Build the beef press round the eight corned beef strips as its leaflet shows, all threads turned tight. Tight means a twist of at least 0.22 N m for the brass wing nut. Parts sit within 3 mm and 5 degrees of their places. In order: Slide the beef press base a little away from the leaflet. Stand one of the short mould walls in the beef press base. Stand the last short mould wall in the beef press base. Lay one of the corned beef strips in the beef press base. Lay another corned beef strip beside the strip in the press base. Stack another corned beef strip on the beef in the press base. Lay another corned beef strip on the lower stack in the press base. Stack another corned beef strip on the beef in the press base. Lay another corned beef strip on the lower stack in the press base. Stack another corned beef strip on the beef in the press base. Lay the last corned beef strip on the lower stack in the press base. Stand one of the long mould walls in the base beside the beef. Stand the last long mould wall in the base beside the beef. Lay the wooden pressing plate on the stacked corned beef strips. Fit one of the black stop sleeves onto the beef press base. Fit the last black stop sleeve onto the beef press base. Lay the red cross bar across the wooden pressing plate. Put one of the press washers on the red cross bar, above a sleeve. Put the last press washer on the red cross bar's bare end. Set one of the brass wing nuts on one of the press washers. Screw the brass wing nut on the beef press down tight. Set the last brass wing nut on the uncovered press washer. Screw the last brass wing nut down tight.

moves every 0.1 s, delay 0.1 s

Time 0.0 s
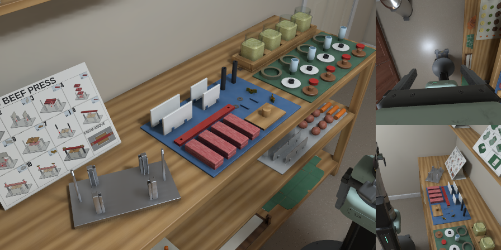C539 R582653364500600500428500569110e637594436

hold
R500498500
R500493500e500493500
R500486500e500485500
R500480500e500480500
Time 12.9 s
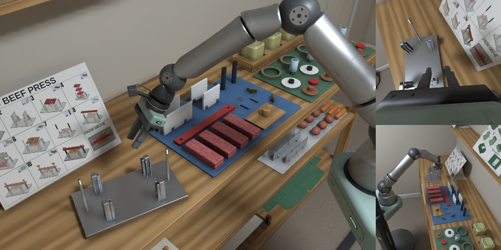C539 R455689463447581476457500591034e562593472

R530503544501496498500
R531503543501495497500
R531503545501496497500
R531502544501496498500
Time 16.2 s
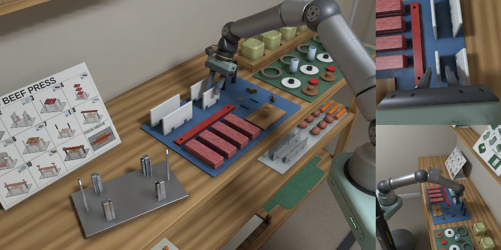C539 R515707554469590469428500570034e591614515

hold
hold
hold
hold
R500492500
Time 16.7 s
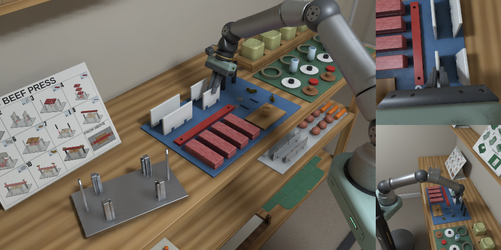C539 R515707554469590469428500570007e591614515

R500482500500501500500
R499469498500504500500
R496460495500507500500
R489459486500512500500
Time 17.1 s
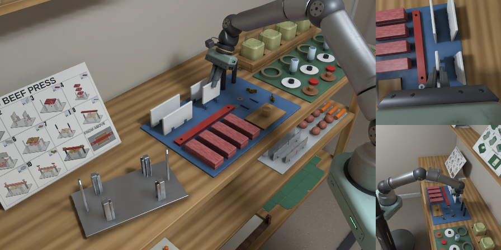C539 R515697553468590470431500573007e592609513

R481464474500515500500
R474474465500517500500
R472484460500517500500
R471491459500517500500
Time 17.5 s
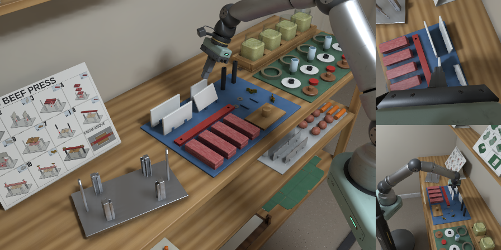C539 R506683541462590479450500587000e592595502

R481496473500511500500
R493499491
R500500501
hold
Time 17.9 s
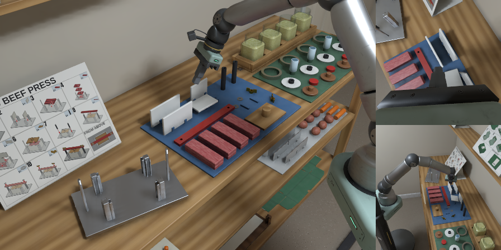C539 R500682532460590484462500593000e589588493

R500500500500500500500
R501501501500498499500
R503503500501495497540
R505505500502491494540
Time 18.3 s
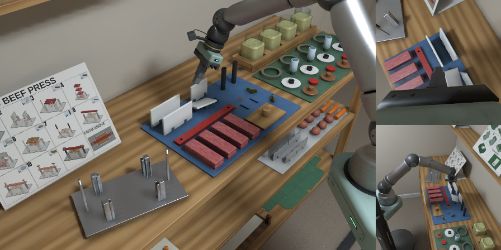C539 R500682531461591483460500592000e589589494

R507506500503487492540
R507507499504485491540
R508508500505484491540
R508507501505484492531
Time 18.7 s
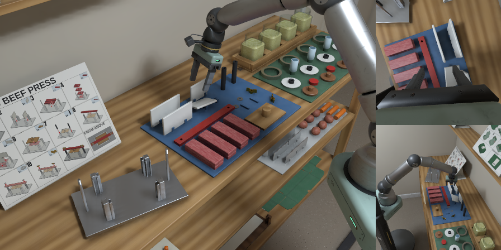C539 R503685531476595482443501582080e585591494

R508507501505485492500
R507507500506485492500
R507507501506485492500
R507507502507485492500
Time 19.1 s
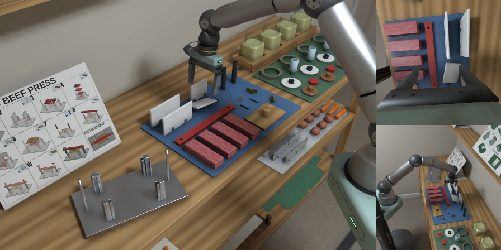C539 R506688532491599486425503566101e581593493

R507507502507485493500
R507507501507485494500
R508507503508485494500
R507506503509485494500
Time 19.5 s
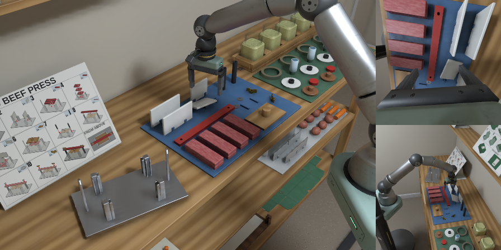C539 R510691533503600496412505548101e577594491

R506506502509485495500
R505506502508485495500
R505506503509485496500
R505507503509485497500
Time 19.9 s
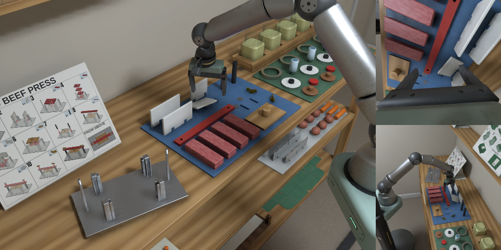C539 R512694534510599511404507527101e575593488

R505506502509484497500
R504506503510485497500
R503506503510485498500
R503507503510485499500
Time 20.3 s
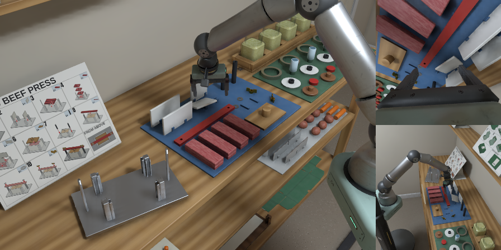C539 R514697535509596528400509505101e574590483

R503507503510485499500
R502506503510485499500
R501506503510485500500
R501506502510485501500
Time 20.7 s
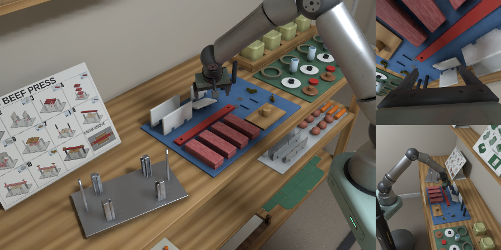C539 R515700537502590543402511483101e573587478

R500506502510485501500
R499507502510485502500
R499507502510485503500
R499505501509486503500e486501478
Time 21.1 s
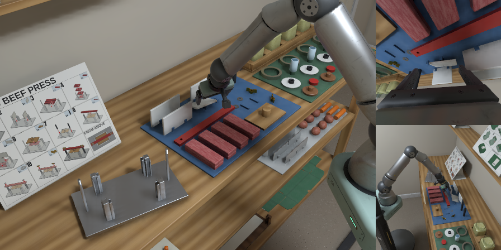C539 R515703538488582555408512462101e570586471

R499505500507488502500e488502484
R500505501506490501500e494502495
R499504500505491502500e505501510
R498503501505491503500e513500521
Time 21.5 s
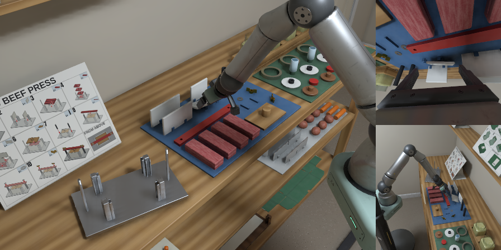C539 R515705538476576560416514448101e566586464

R498501501504493502500
R498501500
hold
hold
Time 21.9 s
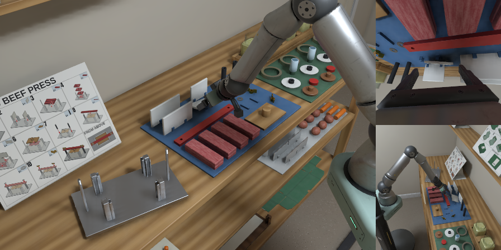C539 R514706538469573561420515442101e569586470

hold
hold
R499501503497501502500
R497504507495502504500
R496507510494502505500
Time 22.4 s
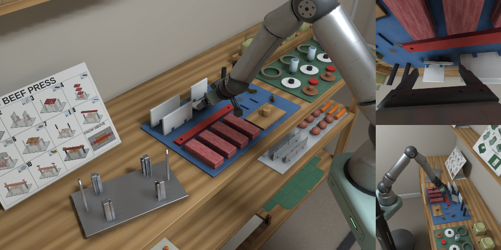C539 R514706539468574559419511443101e570586471

R495509510493502505500
R493513513495502504500
R492517514497501503500
R492516512
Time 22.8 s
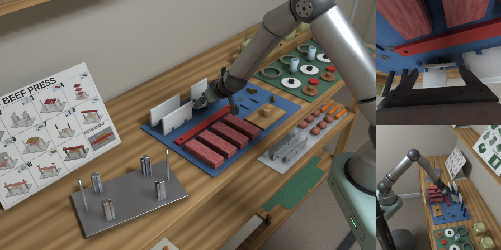C539 R511711544465577554417502445101e571590479

R494512510
R496507505
R499503502
hold
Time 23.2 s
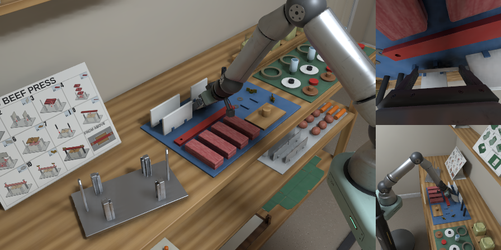C539 R509716547465577554417500445101e569595484

hold
R500500500499500500460
R500499500499500500460
R500499500500500500460
R500500500500500500490
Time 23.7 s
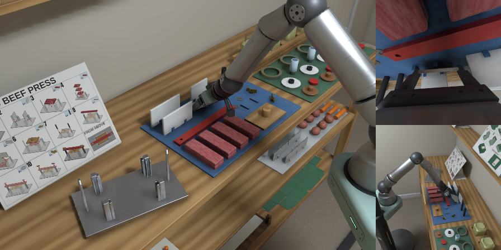C539 R509716547465577553417500445092e569595485

R500500500500500500490
R500500500500500500490
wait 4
R502493498
R505484496
